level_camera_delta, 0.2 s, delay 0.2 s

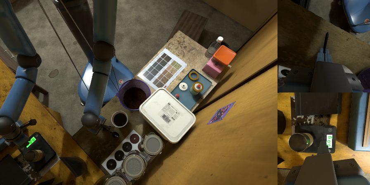R -597 866 18, -18 94 -29, -86 0 52, 0. L -221 934 115, 0 100 0, 47 0 88, 6. Base. Camera 952, 0 94 33, 100 0 0

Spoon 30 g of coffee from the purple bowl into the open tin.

R500500500 L500500500501500500514 B500500500
